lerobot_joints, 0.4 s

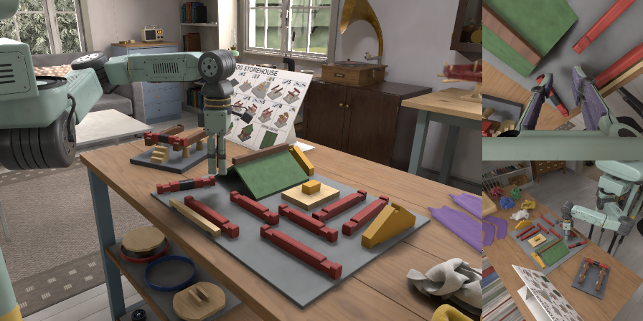R joints -60 99 78 123 76 95 -20, 616 -21 896, 0 1 -100, -70 -71 0, 34. Torso joints 618. Base. Camera 112 -749 1253, 58 73 -37, 78 -62 0
{"j1.pos": -59.6, "j2.pos": 99.4, "j3.pos": 77.9, "j4.pos": 123.2, "j5.pos": 75.5, "j6.pos": 95.2, "j7.pos": -20.5, "grip.pos": 29, "t1.pos": 618.1, "forward.pos": 0.0, "left.pos": 0.0, "turn_left.pos": 0.0}

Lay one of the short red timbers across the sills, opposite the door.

{"j1.pos": -46.2, "j2.pos": 97.1, "j3.pos": 79.4, "j4.pos": 120.0, "j5.pos": 78.3, "j6.pos": 95.5, "j7.pos": -1.3, "grip.pos": 29, "t1.pos": 618.3, "forward.pos": 0.1, "left.pos": -0.3, "turn_left.pos": 0.0}
